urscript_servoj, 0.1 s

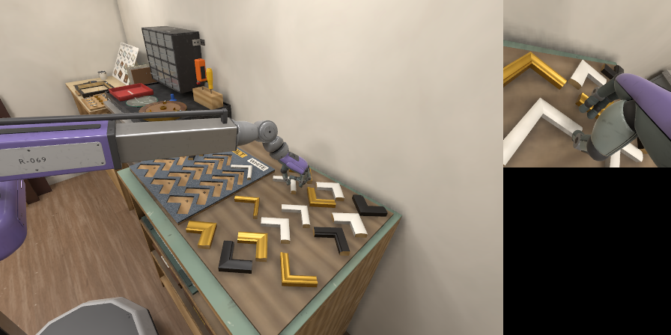R joints 15 84 278 -23 -52 39, 874 -259 53, 1 -2 -100, 72 -70 2, 27, tips 15 26 121, 23 69 123, 6 68 123, -8 31 79, -18 32 71. Torso joints 693. Base. Camera 327 -710 590, 51 65 -57, 79 -61 1
servoj([0.2538, 1.4642, 0.278, -0.4021, -0.9032, 0.6753])
rq_move(180)
set_thumb([0.015, 0.026, 0.121])
set_index([0.023, 0.069, 0.123])
set_middle([0.006, 0.068, 0.123])
set_ring([-0.008, 0.031, 0.079])
set_little([-0.018, 0.032, 0.071])
set_torso([0.693])
set_base([0.000, 0.000, 0.0000])

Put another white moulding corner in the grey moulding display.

servoj([0.2538, 1.4571, 0.277, -0.4040, -0.8967, 0.6790])
set_middle([0.006, 0.069, 0.122])
set_ring([-0.008, 0.031, 0.078])
set_base([0.000, 0.000, 0.0001])
